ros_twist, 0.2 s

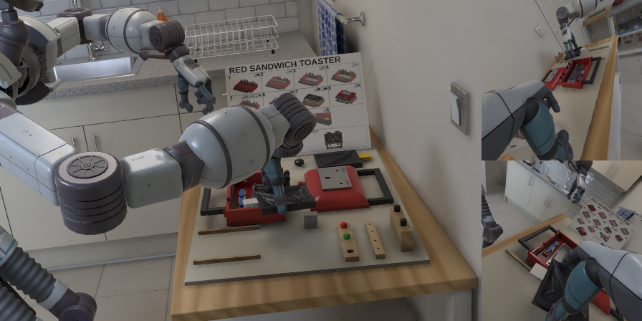R 724 -171 104, -3 1 -100, -16 99 2, 102, tips 21 -5 154, 30 117 155, 6 118 154. L 515 314 179, 0 0 -100, -75 66 0, 28, tips 24 -25 134, 24 -92 136, 9 -54 92. Base. Camera 740 -1639 754, -6 93 -35, 99 2 -11

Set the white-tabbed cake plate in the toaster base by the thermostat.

right_twist: {linear: {x: -0.052, y: 0.147, z: 0.001}, angular: {x: -0.01, y: 0.04, z: -0.12}}
right_gripper: {position: 0.087}
right_thumb: {thumb_x: 0.000, thumb_y: 0.000, thumb_z: 0.000}
right_index: {index_x: 0.000, index_y: 0.000, index_z: 0.000}
right_middle: {middle_x: 0.000, middle_y: 0.000, middle_z: 0.000}
left_twist: {linear: {x: 0.000, y: 0.000, z: 0.000}, angular: {x: 0.00, y: 0.00, z: 0.00}}
left_gripper: {position: 0.028}
left_thumb: {thumb_x: 0.000, thumb_y: 0.000, thumb_z: 0.000}
left_index: {index_x: 0.000, index_y: 0.000, index_z: 0.000}
left_middle: {middle_x: 0.000, middle_y: 0.000, middle_z: 0.000}
cmd_vel: {linear: {x: 0.000, y: 0.000}, angular: {z: 0.00}}
